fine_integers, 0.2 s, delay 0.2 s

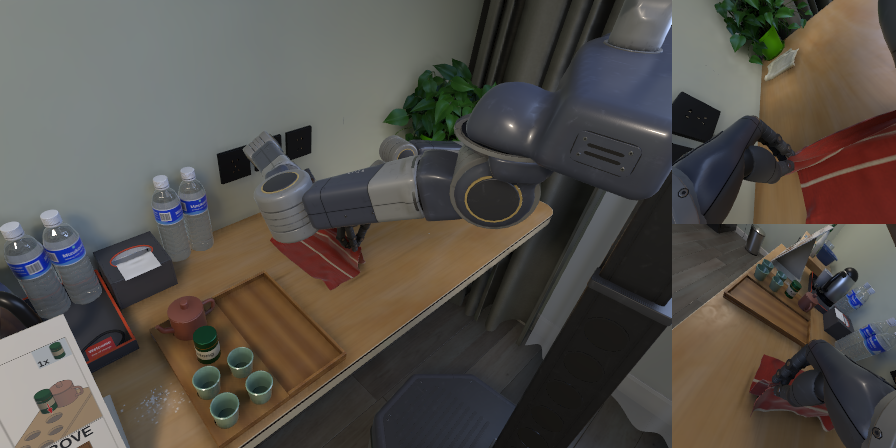R 393 99 839, 0 -1 -100, 23 97 0, 0, tips 14 38 126, 25 50 126, 7 53 127, -10 43 56, -22 42 51. L 590 86 837, 0 0 -100, -15 99 0, 0, tips 15 -38 125, 24 -51 126, 7 -51 125, -10 -43 56, -22 -41 51. Base. Camera -76 690 1472, 53 -59 -61, -72 -69 4
39274,9876,83879,3680,31164,-75,0,1403,3750,12562,2466,4956,12553,720,5343,12665,-972,4326,5564,-2201,4180,5095,58964,8560,83708,-2335,31318,11,0,1470,-3803,12525,2353,-5121,12596,668,-5098,12533,-979,-4254,5598,-2202,-4150,5091,0,0,0

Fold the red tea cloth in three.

39318,15950,81863,3448,31201,14,0,1688,6076,11679,2083,3906,12169,556,4218,12076,-982,4353,5548,-2151,4128,5162,59108,14745,81722,-2509,31316,-2,22,1710,-5973,11736,2160,-4114,12153,549,-4216,12067,-989,-4238,5594,-2170,-4151,5089,0,11,-2
